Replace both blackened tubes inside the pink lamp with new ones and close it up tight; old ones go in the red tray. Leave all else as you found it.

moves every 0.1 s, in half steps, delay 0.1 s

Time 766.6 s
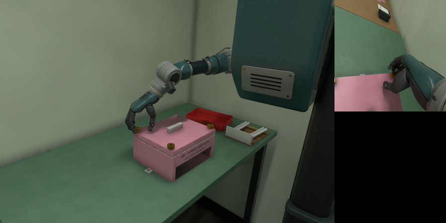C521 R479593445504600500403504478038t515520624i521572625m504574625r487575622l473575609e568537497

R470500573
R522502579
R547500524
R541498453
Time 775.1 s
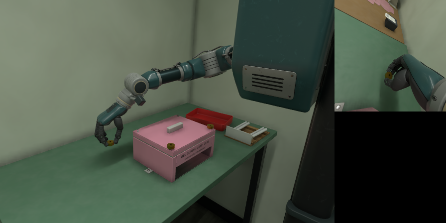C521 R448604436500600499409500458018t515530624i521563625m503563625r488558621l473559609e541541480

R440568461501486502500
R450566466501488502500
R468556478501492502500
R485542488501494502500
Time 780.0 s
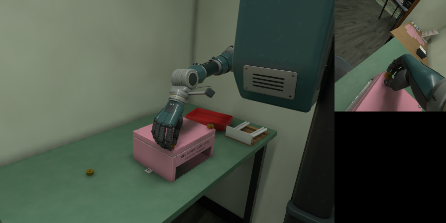C521 R506594423501600500447500415020t515529624i521564626m504563625r487559622l472564610e575534500

Rt502523493i499487496m500494498
R501500497500494500500i499485495
R501500497500464500500t503522493m501493498r500499500l500499500e472474505
R499500498501430502500t503522492i500484495
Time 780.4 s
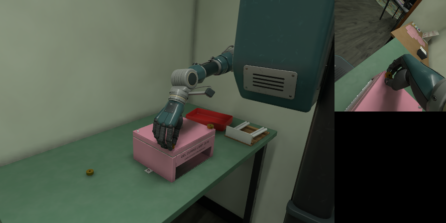C521 R506594424501600499456500410017t515531624i520564626m504563625r488557621l472559610e573532500

R499500498501410502500t503523491i500483494m501493497
R501500497500402500500t502524491m500493497
R501500497500398500500
R499500496498398501500
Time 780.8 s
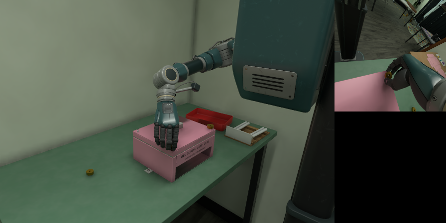C521 R505594424500600500526500403017t516531624i522564626m504562625r488556621l472558610e557530496

R499500496498428501500
R502500496500468500500
R502500496
hold
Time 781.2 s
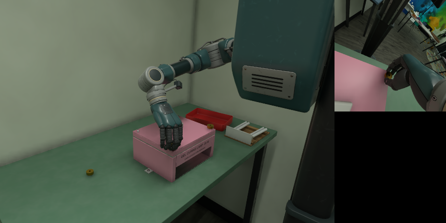C521 R505594424500600499556499417016t516531624i522563626m504561625r488556621l472558610e550531492

Rt501522492i499485495m501495498
Rt500510497i499493498m500498499
R499500496t500499500i500501500m500501500
R500498507504512502500r500501500l500501500e511490509
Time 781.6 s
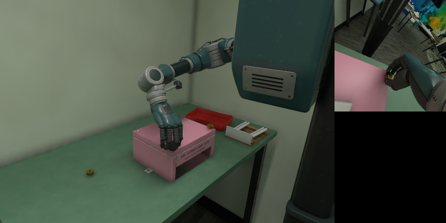C521 R505594424501600499556499417019t516529624i522564626m503562625r488556621l472558610e549531491

R504496524508526504500t500499500i500502500m500502500r500502500l500502500
R530496533508534504500t500498500i500501500m500501500r500503500l500503500
R563498532504534502500t500496500i500502499m501499498r500505500l500505500
R547500498502524499500t500491500i500507499m501501497r500512500l499513500
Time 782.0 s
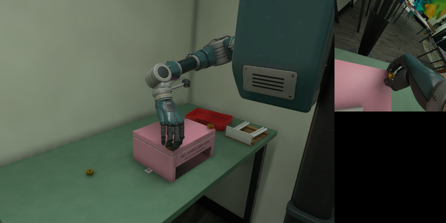C521 R510592427498600503537503407026t516528624i522567626m503569627r485567623l472562610e561528498

R500504450503512498500t499493500i499506499m501503498r502508498l499514500e468508485
R443504451r501510499l501510499e430508468
R408502497m500502501r501504500e439500471
R451502531500512500500e497496499
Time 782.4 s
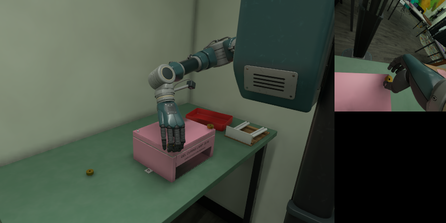C521 R502593423500600504532504405037t515521624i521573625m504573625r488575621l473575609e552529493

R528500541500526500500r500498500e563494532
R581498527501532502500e598492545
R595498506501534502500i501493500e597494536
R547500473500524500500m502493498
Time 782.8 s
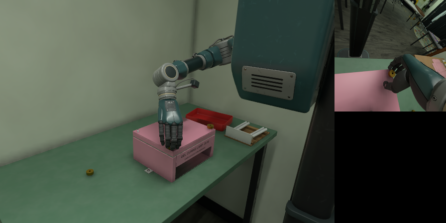C521 R513593427499600504511504401039t515520624i521574625m503575626r487576621l473575609e567528500

R477502441i500499500m501497499
R425500461m500499500
R413500518502502499500
R465500545500512500500
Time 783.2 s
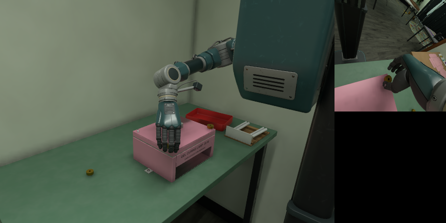C521 R502593423501600504506504400037t515520624i521572625m504573625r487573621l473575609e558530496

R541500535499524503500e568488529
R585500505501532502500
R595500480502534499500
R541500460502524499500i500496500
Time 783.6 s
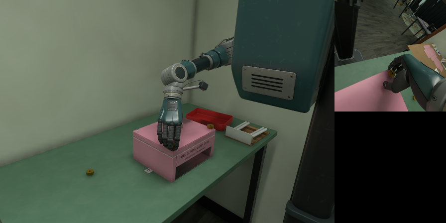C521 R511593426500600504488504401040t515520624i521574625m503578626r487575621l473575609e568528500

R464502450i500499500r501497500
R418500483
R422502538499500498500
R481500551498512501500e528486513
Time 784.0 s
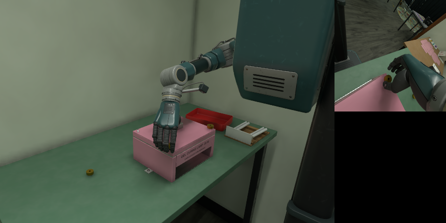C521 R503593422502600504481505402038t515520624i521572625m504573626r488573621l473575609e564530498

R550498524501526502500
R584498485501532502500
R586502456502532499500
R530500451501524497500i501495499m502492498
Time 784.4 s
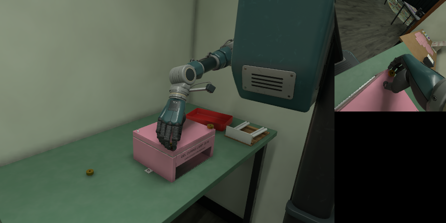C521 R511593425501600504463504407041t515520624i521574626m503578627r487575622l473575609e574528502

R452502458i500499500
R419502501
R437502557500500500500m500501500
R496500558499508503500
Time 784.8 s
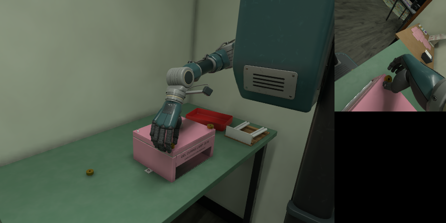C521 R502593425503600504456505410037t515520624i521572625m504572625r488573621l473575609e569530500

R554498512501520502500
R579498466500518500500
R577500446e529512500
R524500453i501495499m501491499
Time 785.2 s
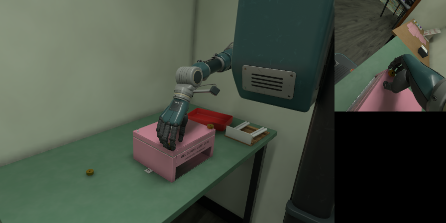C521 R513593422502600503446503416039t515520624i521573626m504576625r487577622l473575609e578531501

R454502468i500499500m500496500
R435502496498500501500m500499500
R467504522495500503500i500501500
R498504526493500504500
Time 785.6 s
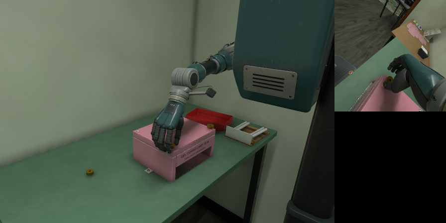C521 R505593420502600502447503415037t516520624i521572625m504572625r488573621l473575609e570533499

R508500512
hold
hold
hold
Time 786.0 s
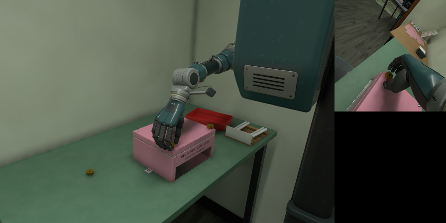C521 R506593423500600499447500415037t515520624i521573625m504572625r488573621l473575609e574532501

hold
R513498505505500497500
R530496509508500494500
R550496488
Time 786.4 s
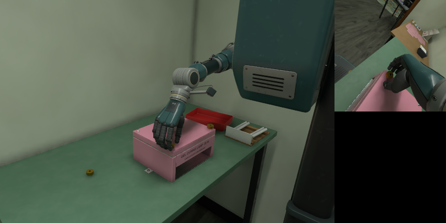C521 R509593425502600502447503416039t515520624i521573625m504576626r488573621l473575609e576531501

R553500464
R500502461m500495499r500499500
R437502478m500499500
R422500528
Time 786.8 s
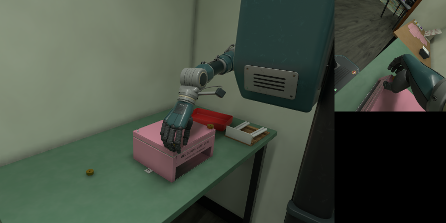C521 R508593419503600503447504416037t515520624i521573625m504573625r487573622l473575609e571533499

R458502570
R515498550e544476519
R562498495e544492511
R575500454e533510502
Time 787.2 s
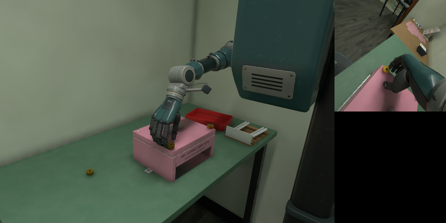C521 R505593428502600503446504416041t515520624i520581626m504573625r487573622l473575609e574530501

R566502444i501489499e514518495
R502502453i500496500m501492498e465516487
R436502476i500499500r501496500
R422500528i500501500m500499500
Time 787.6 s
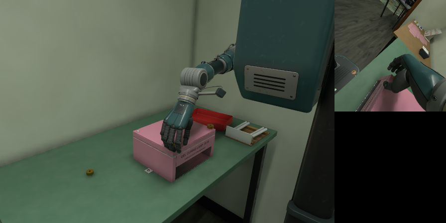C521 R508593419503600503446504416036t515520624i521572625m504572625r487574622l473575609e571533499

R458502570i500501500m500501500
R515500548
R562498495
R578500455
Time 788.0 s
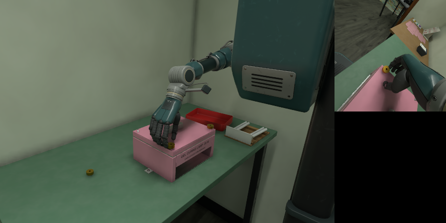C521 R507593427502600503446503416043t515520624i520581626m503575625r487573622l473575609e576530502

R566500444i501490499
R502500453m501491499
R436502476i500499500m500497500
R422502528i500501500m500499500
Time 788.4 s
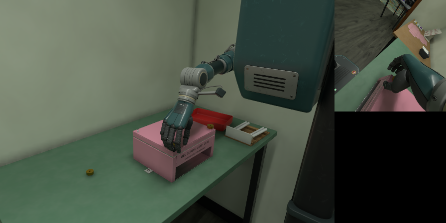C521 R508593419503600503446504416036t515520624i521572625m504572625r487573622l473575609e571533499

R458502570m500501500e512470514
R515498548
R563498494
R578500455
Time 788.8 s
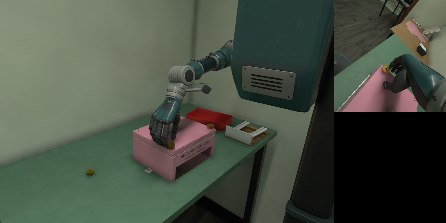C521 R507593427502600503446503416043t515520624i520582626m503575625r487573622l473575609e576530502

R566502444i501490500
R504502456i500496500m502491499
R443502476i500499500m501497500
R440502504497500502500m500499500
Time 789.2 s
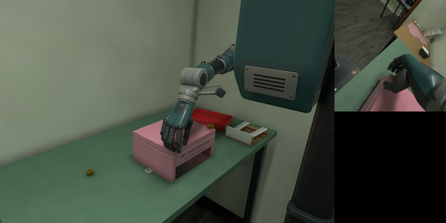C521 R509593420503600503446504416037t515520624i521572625m504572625r487573622l473575609e572533500

R478502525493500504500i500501500m500501500
R503500522
hold
R499500496
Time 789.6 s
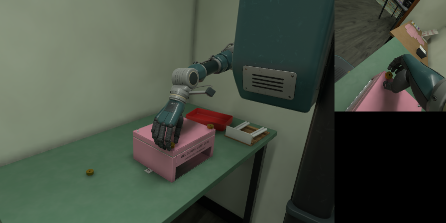C521 R506593424501600500446500416037t515520624i521573625m504573625r487573622l473575609e574532500

R497500495500500500500
R502500499
R516498506503500498500
R530498509507500496500
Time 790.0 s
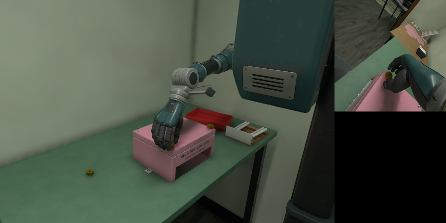C521 R506593424501600500446500416038t515520624i521573625m504573625r487573622l473575609e574532500

R549498486e521492505
R553500464503500498500
R500500461m500495499
R436500476r501496499
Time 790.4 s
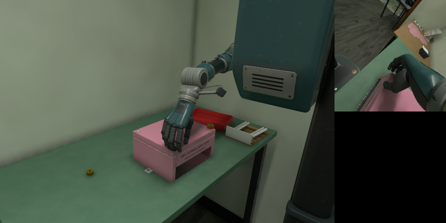C521 R513593420502600503446504416038t515520624i521573625m504573625r487574622l473575609e575532500

R422500528
R457502572
R515500550
R562498495
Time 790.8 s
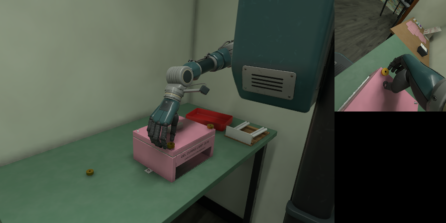C521 R503593428503600503446504416038t515520624i521573625m504572625r488573621l473575609e571530501

R576500456m500501500
R566502444i501490499
R502502453m501491499
R437500475i500499500m500497500e426504483
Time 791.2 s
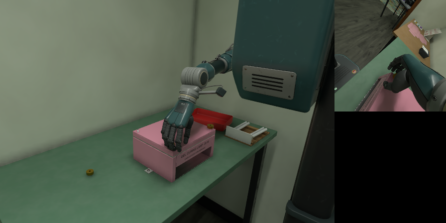C521 R513593420502600503446504416037t515520624i521572625m504573625r487574622l473575609e576533500

R422500528m500499500
R458502570m500501500
R517500547
R562498495
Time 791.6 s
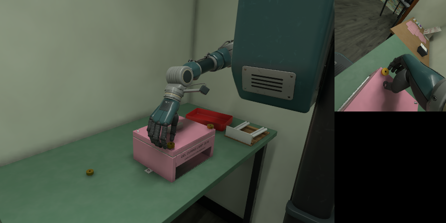C521 R503593428503600503446504416037t515520624i521573625m504573625r488573621l473575609e571530501

R578500455
R566502444i501490499
R502502453m502491498
R436500476i500499500m500497499
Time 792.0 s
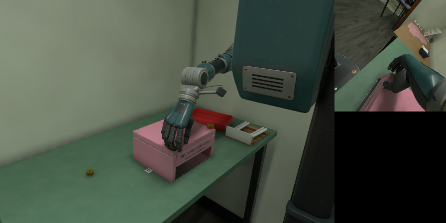C521 R513593420502600503446504416037t515520624i521572625m504573625r487574622l473575609e576533500

R422500528i500501500m500499500
R458502570m500501500
R517500547e544476519
R563500494
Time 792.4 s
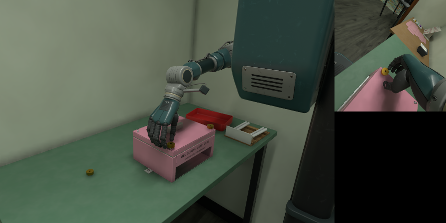C521 R504593429503600503446504416039t515520624i520576625m504573625r488573621l473575609e574529501

R577500453
R564502445i500490500
R501502458i500497500m501492499
R439500478m500498500
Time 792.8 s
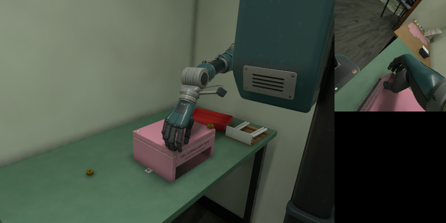C521 R513593420502600503446504416037t515520624i521572625m504573625r488574622l473575609e576532501

R440500504497500502500
R478502525493500504500i500501500
R503500522
hold
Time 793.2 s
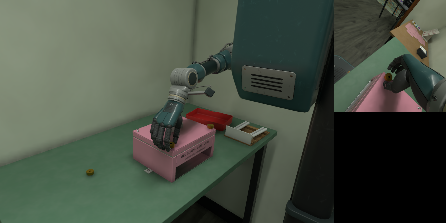C521 R506593424501600500446501416037t515520624i521573625m504572625r488573621l473575609e574532501

R502498496498500501500
hold
hold
R501500497t500503500i500497500m500497500r500497500l500497500
